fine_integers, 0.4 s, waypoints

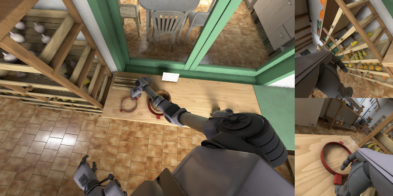R 527 -187 32, 0 2 -100, 34 94 2, 25, tips 15 19 124, 23 74 125, 5 43 74, -11 40 66, -27 38 60. L 330 290 213, 47 7 -88, -87 -12 -47, 24, tips 15 -19 124, 23 -74 126, 5 -44 74, -11 -40 66, -27 -37 59. Base. Head -41 68. Camera 203 -38 877, 28 -25 -93, -66 -75 0
52706,-18720,3183,5367,30938,281,2492,1480,1890,12425,2295,7439,12543,500,4324,7399,-1129,3991,6599,-2712,3797,5964,32984,28957,21324,-20667,17938,-4469,2425,1521,-1946,12440,2287,-7351,12551,500,-4390,7377,-1131,-4008,6584,-2702,-3747,5916,0,0,0,-7239,11868

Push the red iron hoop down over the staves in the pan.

52706,-18720,1583,5372,30921,280,1669,1521,2457,12446,2261,6865,12597,500,4325,7410,-1129,4041,6644,-2739,3791,5974,32936,28975,21280,-20668,17941,-4468,2431,1511,-1940,12438,2286,-7423,12580,500,-4391,7387,-1155,-4009,6470,-2744,-3795,5851,4,10,0,-7239,11868
